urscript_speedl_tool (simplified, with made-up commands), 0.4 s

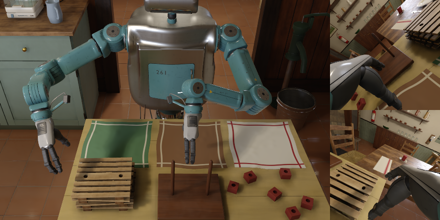R -336 819 780, 34 94 0, -4 1 -100, 96, tips 15 -12 123, 21 106 124, 4 106 125. L 87 876 872, 0 100 0, 0 0 100, 96, tips 15 12 123, 21 -106 124, 4 -106 125. Base. Camera 1779, 0 62 78, 100 0 0

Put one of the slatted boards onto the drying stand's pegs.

right: speedl(in_tool([-0.003, 0.005, 0.016, 0.00, 0.00, 0.00]), a=5)
right: rq_move(0)
right: set_thumb([0.000, 0.000, 0.000])
right: set_index([0.000, 0.000, 0.000])
right: set_middle([0.000, 0.000, 0.000])
left: speedl(in_tool([0.199, -0.028, -0.054, 0.01, 0.31, -0.10]), a=5)
left: rq_move(0)
left: set_thumb([0.000, 0.000, 0.000])
left: set_index([0.000, 0.000, 0.000])
left: set_middle([0.000, 0.000, 0.000])
set_base([0.000, 0.000, 0.000])
